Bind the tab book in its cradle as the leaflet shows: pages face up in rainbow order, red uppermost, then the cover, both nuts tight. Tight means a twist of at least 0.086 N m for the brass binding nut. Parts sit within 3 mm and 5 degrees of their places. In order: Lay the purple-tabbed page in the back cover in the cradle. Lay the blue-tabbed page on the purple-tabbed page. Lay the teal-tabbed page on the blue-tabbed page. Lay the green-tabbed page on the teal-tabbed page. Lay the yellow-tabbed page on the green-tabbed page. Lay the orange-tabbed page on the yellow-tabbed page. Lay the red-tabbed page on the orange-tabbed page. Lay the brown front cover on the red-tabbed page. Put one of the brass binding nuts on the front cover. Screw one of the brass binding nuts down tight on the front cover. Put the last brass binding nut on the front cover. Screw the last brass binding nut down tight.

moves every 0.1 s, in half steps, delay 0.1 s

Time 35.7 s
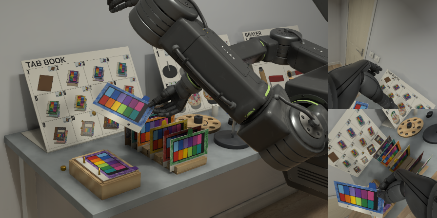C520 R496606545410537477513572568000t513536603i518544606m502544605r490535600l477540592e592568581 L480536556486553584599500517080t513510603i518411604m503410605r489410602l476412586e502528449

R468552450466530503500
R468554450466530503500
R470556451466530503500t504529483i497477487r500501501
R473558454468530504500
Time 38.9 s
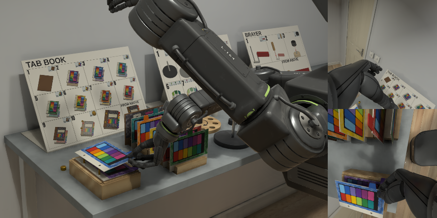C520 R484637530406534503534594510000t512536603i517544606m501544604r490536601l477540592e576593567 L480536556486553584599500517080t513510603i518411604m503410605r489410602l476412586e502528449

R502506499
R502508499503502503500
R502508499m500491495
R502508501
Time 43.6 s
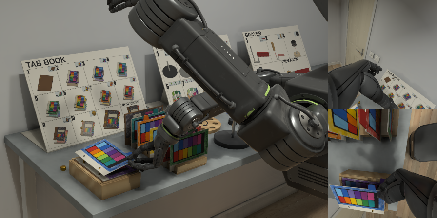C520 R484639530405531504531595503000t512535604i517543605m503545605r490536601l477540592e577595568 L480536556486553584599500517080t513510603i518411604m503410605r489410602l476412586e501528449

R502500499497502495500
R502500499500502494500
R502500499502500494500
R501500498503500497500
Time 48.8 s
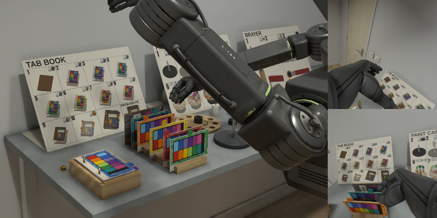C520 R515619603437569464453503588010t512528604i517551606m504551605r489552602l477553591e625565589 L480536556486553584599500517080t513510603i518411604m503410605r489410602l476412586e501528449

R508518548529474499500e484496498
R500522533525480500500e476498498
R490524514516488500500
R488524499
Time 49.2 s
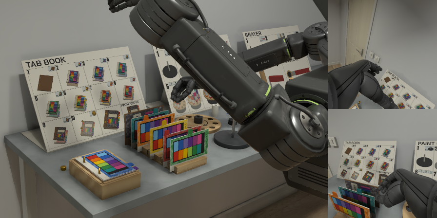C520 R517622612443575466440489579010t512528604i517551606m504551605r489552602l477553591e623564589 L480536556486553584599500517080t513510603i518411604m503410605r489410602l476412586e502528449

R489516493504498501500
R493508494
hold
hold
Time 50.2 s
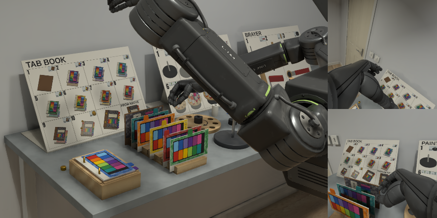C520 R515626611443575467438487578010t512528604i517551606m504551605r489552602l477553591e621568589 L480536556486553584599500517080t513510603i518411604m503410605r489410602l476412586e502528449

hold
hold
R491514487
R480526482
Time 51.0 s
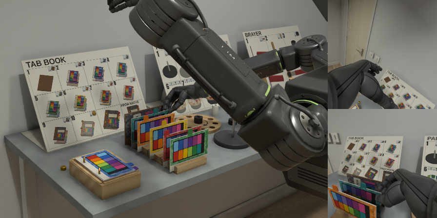C520 R510631608443575466438488578008t512529604i518549605m504550605r489551602l477552591e619574589 L480536556486553584599500517080t513510603i518411604m503410605r489410602l476412586e502528449

R492512490i500496500m500495500r500495500l500496500
R497504495t500503500i500496500m500495500r500495500l500495500
Rt500503500m500495500r500495500
Rt501505498i500496498m500499499r500495500l500494500
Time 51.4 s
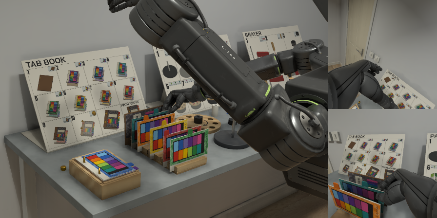C520 R509633607443575466438488578000t513532604i518544606m504545605r489544602l476546592e617577589 L480536556486553584599500517080t513510603i518411604m503410605r489410602l476412586e502528449

Rt502519492i499489495m500497498r500496500
Rt504530483i498483491m500494496
Rt505532480i498481489m500492495
Ri497479489m501491495r500499500l501499500
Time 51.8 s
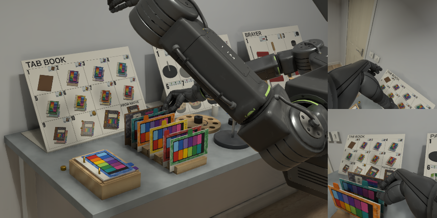C520 R509633607443575466438488578000t513535603i518544605m503543604r489540602l476542592e617577589 L480536556486553584599500517080t513510603i518411604m503410605r489410602l476412586e502528449

Rt504530482i498478488
R501484498t504529482r500499500
R500456500502500501500
R495424497
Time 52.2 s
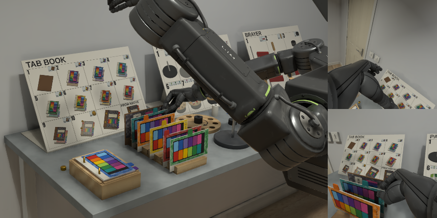C520 R509632607443575467438488578000t513536603i518544605m506544604r489539602l477541592e617577589 L480536556486553584599500517080t513510603i518411604m503410605r489410602l476412586e502528449

R489400493e499444496
R483388485e495448495
R477384479498500499500e492450492
R474394472494504500500
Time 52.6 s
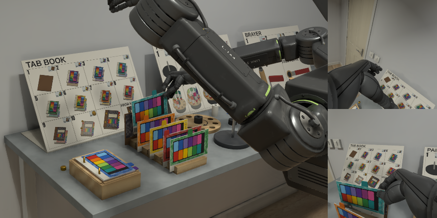C520 R506615607443575467439487578000t513536603i517544605m506544605r489539602l477541592e618568589 L480536556486553584599500517080t513510603i518411604m503410605r489410602l476412586e502528449

R474414464487510501500
R479442453481518501500
R483468446475524502500
R487484441470528502500
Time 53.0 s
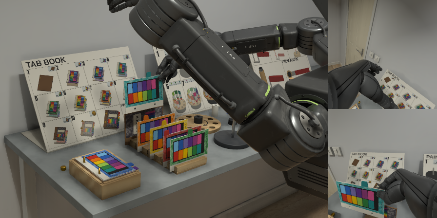C520 R502600601440572465445494583000t513536603i517544605m506544605r489539602l477541592e616560587 L480536556486553584599500517080t513510603i518411604m503410605r489410602l476412586e502528449

R488496437466530503500t503528483m499490494r501499499
R486500436464530505500
R486502436464530505500
R488500435464530503500
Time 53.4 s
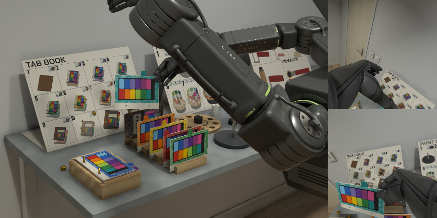C520 R499599590432563463461511591000t513536603i518544605m507544604r490539602l477541592e614560587 L480536556486553584599500517080t513510603i518411604m503410605r489410602l476412586e502528449

R488502435466532503500m497489494
R488502435466532503500
R486500434466532503500e463500490
R486502434464530503500t504528483i498478488m502491495e462496488
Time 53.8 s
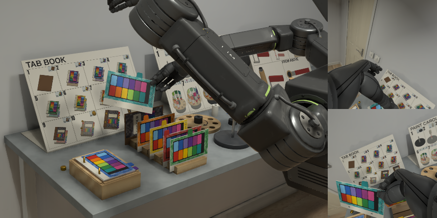C520 R496599579423554465479530593000t513536603i517544605m502543604r490539602l477541592e609561586 L480536556486553584599500517080t513510603i518411604m503410605r489410602l476412586e502528449

R486504434464530503500e458500487
R486506434464530503500r501496498
R487510432464532503500m499490494
R487516432466532503500
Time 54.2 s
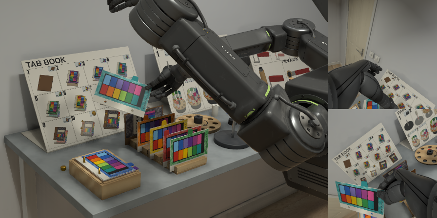C520 R493600567416545469495550586000t514536603i518544605m506544605r490539602l477541592e603561584 L480536556486553584599500517080t513510603i518411604m503410605r489410602l476412586e502528449

R487522430466532503500
R487530430466530503500
R486534428464530503500
R486540428464530503500e443524472
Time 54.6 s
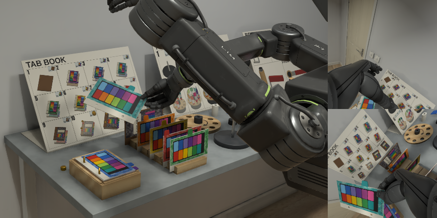C520 R491604556410537478510568573000t514536603i518544606m505543604r490538601l477541592e594564581 L480536556486553584599500517080t513510603i518411604m503410605r489410602l476412586e502528449

R484546427466532503500e446522471
R486552428466532503500
R485554426465532505500
R487556426466530503500
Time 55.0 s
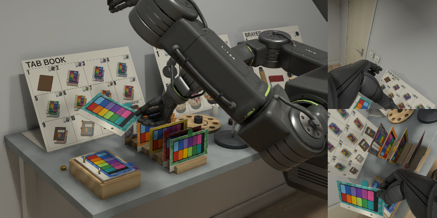C520 R487613543406531489521582554000t514536603i518544606m505543604r490538601l477541592e584569576 L480536556486553584599500517080t513510603i518411604m503410605r489410602l476412586e502528449

R487556430466528503500
R489558439468526502500
R491558454472524503500
R498558470479520503500
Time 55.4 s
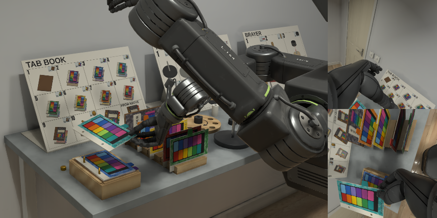C520 R484623532404528499527591531000t514536603i518544606m505543604r490538601l477541592e576578570 L480536556486553584599500517080t513510603i518411604m503410605r489410602l476412586e502528449

R500556485485514502500
R503546495489510501500
R502532499
R502516499496502501500
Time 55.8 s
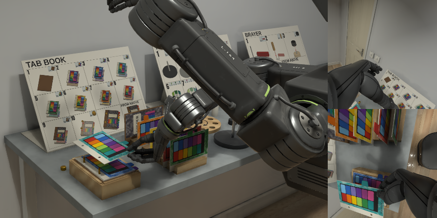C520 R484633529404528506528594520000t514536603i518544606m505543604r490538601l477541592e574586567 L480536556486553584599500517080t513510603i518411604m503410605r489410602l476412586e502528449

hold
Rt503527484i497477487r500498498
hold
hold
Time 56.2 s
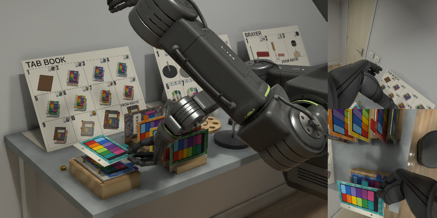C520 R484634529404528506528594519000t514536603i518544605m505543604r490538601l477541592e574588567 L480536556486553584599500517080t513510603i518411604m503410605r489410602l476412586e502528449

hold
R504498501
R503498503
R503498503
R503498503
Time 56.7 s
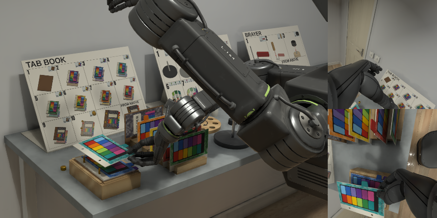C520 R484634529404528505528594519000t514536603i518544605m505543604r490538601l477541592e574588567 L480536556486553584599500517080t513510603i518411604m503410605r489410602l476412586e502528449

hold
hold
Rm500490494r500499500
hold
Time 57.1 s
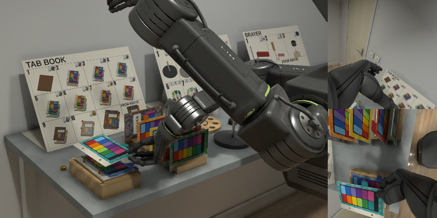C520 R484634530404528505528594519000t514536603i518544605m505543604r490538601l477541592e574588567 L480536556486553584599500517080t513510603i518411604m503410605r489410602l476412586e502528449

R501504496501506496500
R502510494503510490500m497488492r501498499
R502512494503512488500
R502510494503508490500e484494483
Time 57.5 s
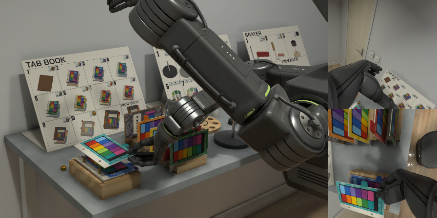C520 R484635530405530508531593518000t514536603i518544605m507543604r490538601l477541592e573588566 L480536556486553584599500517080t513510603i518411604m503410605r489410602l476412586e502528449

Ri497477487m499490494
R502502499501504498500
hold
hold
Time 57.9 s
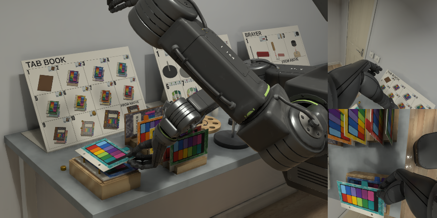C520 R484637529407534512536592518000t514536603i518544605m506543604r490538601l477541592e571587564 L480536555486553584599500517080t513510603i518411604m503410605r489410602l476412586e501528449

R502498499
Rt502527485m499489494
hold
hold
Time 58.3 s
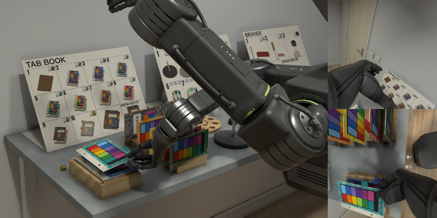C520 R484637529407534513536592518000t513536603i518544605m502543604r490538601l477541592e570587564 L480536556486553584599500517080t513510603i518411604m503410605r489410602l476412586e501528449

Rt503528484m503494496r500499500
hold
hold
R502500501500496500500i497476486m501491494
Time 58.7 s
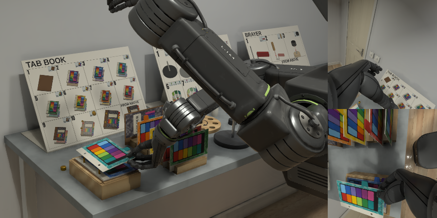C520 R484637529407534513536592518000t513536603i518544605m504543604r490538602l477541592e570587564 L480536556486553584599500517080t513510603i518411604m503410605r489410602l476412586e501528449

R502502501501494502500
R504504501503494503500
R504506501
R504508501
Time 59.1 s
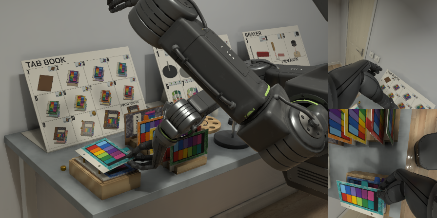C520 R484637529406533511534592520000t513536603i518544605m503543604r490538602l477541592e571587564 L480536556486553584599500517080t513510603i518411604m503410605r489410602l476412586e501528449

R502508499
R502506499502498499500
R501504498503498497500
R501502498506500493500
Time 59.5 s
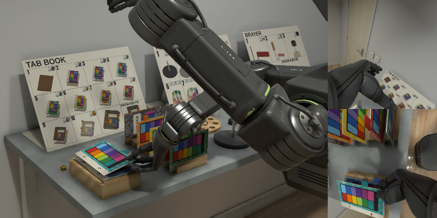C520 R484639529406533510535591521000t513536603i518544605m503543604r490538602l477541592e571588564 L480536556486553584599500517080t513510603i518411604m503410605r489410602l476412586e501528449

R501500498506500491500
hold
R502498499503500497500
hold
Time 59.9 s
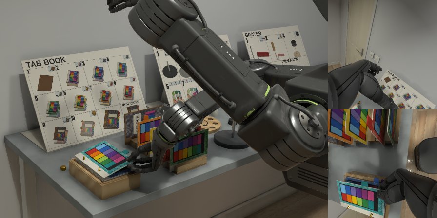C520 R484639529408537511538589524000t513536603i518544605m503543604r490538602l477541592e570587562 L480536555486553584599500517080t513510603i518411604m503410605r489410602l476412586e501528449

hold
Rt502527485m501491495
hold
hold
Rt501515494i498487495m502496498r500499500
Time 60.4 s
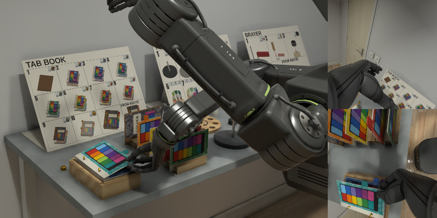C520 R484639529408537511539589524000t513535603i518544605m501543604r490538602l477541592e569587562 L480536556486553584599500517080t513510603i518411604m503410605r489410602l476412586e501528449

Rt501500500i500501500m501500500r501500500
Rt500499500m501501500r500501500l500501500
Rt500499500i503501500m500502500r500503500l500502500
Rt500499499i501501499m500502499r499504500l500503500
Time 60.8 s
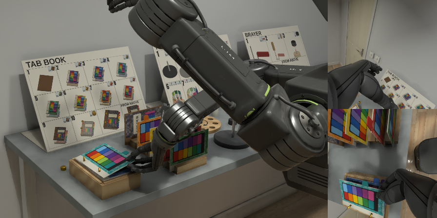C520 R484639529408537511539589524000t513534604i517546606m502544604r491538601l477541592e569587562 L480536556486553584599500517080t513510603i518411604m503410605r489410602l476412586e501528449

Rt500498499i500502499m500503499r500504500l500504500
Rt500498500i500503500
Rt500498500i500502500m500502500
R508498500t500499500
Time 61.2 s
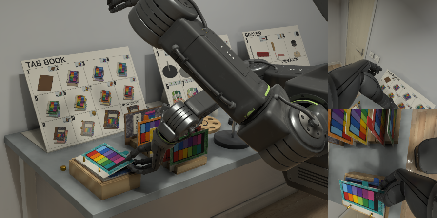C520 R484639529408537511539589524003t513532603i518548605m502547603r490542601l477545591e569587562 L480536556486553584599500517080t513510603i518411604m503410605r489410602l476412586e501528449

R517500498t500501500e501486504
R528502497t500501500e502480507
R535506495e506482510
R541500494502498499500t500497501i500502500m500502501r500508501l500505500e509482513
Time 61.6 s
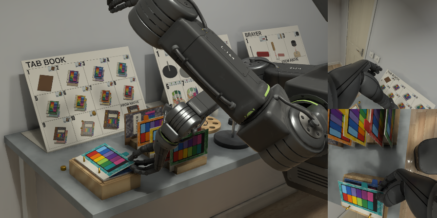C520 R486640529408537512539589524004t513531603i518549605m502548604r490542601l477545592e570585563 L480536556486553584599500517080t513510603i518411604m503410605r489410602l476412586e501528449

R545486495504494499500m501503501r499508501e514474518
R540464498511488497500t499497501m501503501r499507501l500506500e509446515
R527442499519478497500t499498501m501502501l500504500e506428508
R521432508528472495500i499501500r500502500e509424506
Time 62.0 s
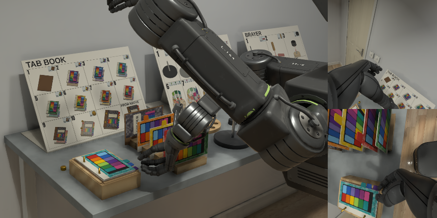C520 R493638528408537509538588528008t513529604i518550605m503550605r490550602l477550592e572580566 L480536556486553584599500517080t513510603i518411604m503410605r489410602l476412586e501528449

R522436518530468496500t500499500e523432516
R533450532533468494500e533440523
R543462540532466496500l500501500e543434526
R552468547530466496500e551430526
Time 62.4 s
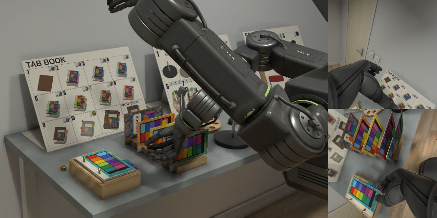C520 R497627530408539499533580550011t512528604i517551605m503551605r490552602l477553592e575567569 L480536555486553584599500517080t513510603i518411604m503410605r489410602l476412586e501528449

R557474550530468496500e557440528
R557476550531468494500
R557478550531468494500e571472537
R555478550531466494500
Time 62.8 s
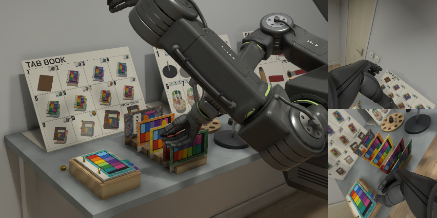C520 R507622539410543488523568570011t513528604i517551605m503551605r490552602l477554592e586556574 L480536556486553584599500517080t513510603i518411604m503410605r489410602l476412586e501528449

R553480549532466496500
R552484547532468496500
R550486544532468496500
R549490542531468494500e581506530
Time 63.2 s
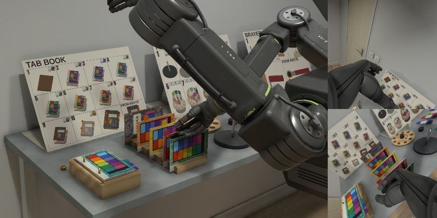C520 R517619548415549478508552585011t513528604i517551605m503551605r490552602l477554592e599552580 L480536556486553584599500517080t513510603i518411604m503410605r489410602l476412586e501528449

R547492541531468494500e588524534
R547494541530466496500e593538531
R545496541532466496500e594544527
R546500539532466496500e596550521
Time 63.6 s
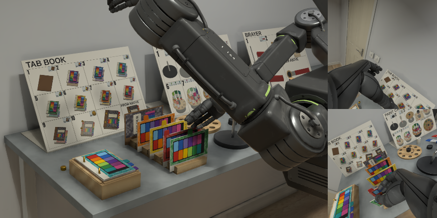C520 R525618555422556472491535593011t513528604i517551605m503551605r490552602l477554592e615555586 L480536556486553584599500517080t513510603i518411604m503410605r489410602l476412586e501528449

R544502537532468496500e595552517
R542502536530468496500e591552508
R542502536530468496500e591548501
R542502536532466496500e588546494
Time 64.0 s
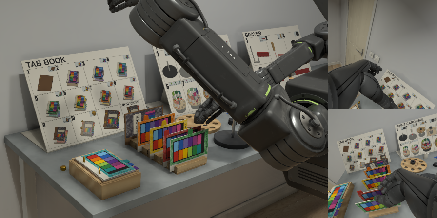C520 R533618562430564468472517595011t513528604i517551605m503551605r490552602l477554592e632563589 L480536556486553584599500517080t513510603i518411604m503410605r489410602l476412586e501528449

R542504536532466496500e584540489
R542504536532466496500e574526485
R540504536530466496500e571524482
R534506530528470495500e556520484
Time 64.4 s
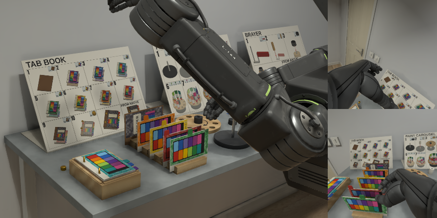C520 R541619569439572468453500588011t513528604i517551605m503551605r490552602l477554592e647570587 L480536556486553584599500517080t513510603i518411604m503410605r489410602l476412586e501528449

R522516520524476496500
R508522510517482498500
R494524498
R489520493
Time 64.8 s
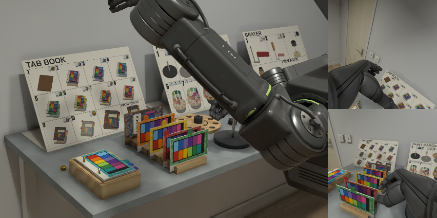C520 R546622574446578470439488579011t513528604i517551605m503551605r490552602l477554592e655574585 L480536556486553584599500517080t513510603i518411604m503410605r489410602l476412586e501528449

R492512492e488514505
hold
hold
hold
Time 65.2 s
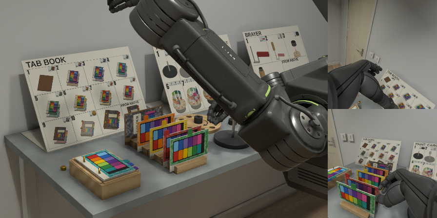C520 R544625573446579470438488577011t513528604i517551605m503551605r490552602l477554592e653576586 L480536556486553584599500517080t513510603i518411604m503410605r489410602l476412586e502528449

R501500498
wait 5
R499498496
hold
hold
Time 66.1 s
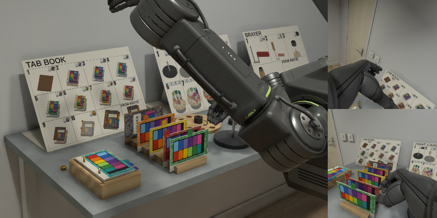C520 R544625573446579470438488578011t513528604i517551605m503551605r490552602l477554592e653576586 L480536556486553584599500517080t513510603i518411604m503410605r489410602l476412586e502528449

R499498496
hold
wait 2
R492514492502500499500
R483528487
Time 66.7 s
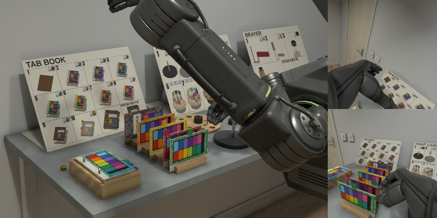C520 R544625573446579470438488578011t513528604i517551605m503551605r490552602l477554592e653576586 L480536556486553584599500517080t513510603i518411604m503410605r489410602l476412586e502528449

R477534484
R479530484t500502500i500497500m500497500r500497500l500498500
R485524488500502500500t500505500i500495500m500495500r500495500l500496500
R488518491m500495500r500495500l500496500
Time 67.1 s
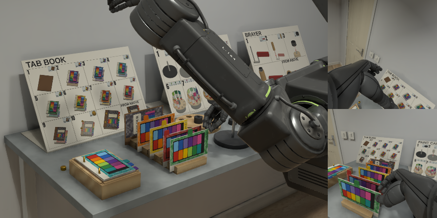C520 R540630571447579471438487577010t513528604i517551605m503551605r490551602l477553592e647578587 L480536556486553584599500517080t513510603i518411604m503410605r489410602l476412586e502528449

R494510492t500504500i500495500m500495500r500494500l500495500
R497504495t500504500i500495500m500495500r500494500l500495500
Rt500504500i500495500m500496500l500495500
Rt500505498i500496498m500498499r500496500l500494500
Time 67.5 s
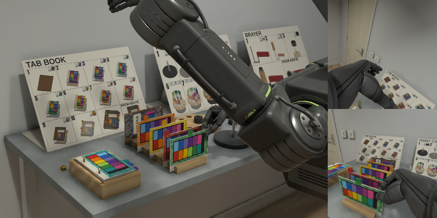C520 R539633570447579471439487578000t513533605i517546606m503545606r490544603l477547592e644579588 L480536556486553584599500517080t513510603i518411604m503410605r489410602l476412586e502528449

Rt502519491i499490495m501496497r500497500l500495500
Rt504531482i499483491m501492495
Rt505533479i499481490m501491495
R501494498t505531480i499480489m500489494r500499499l500499500
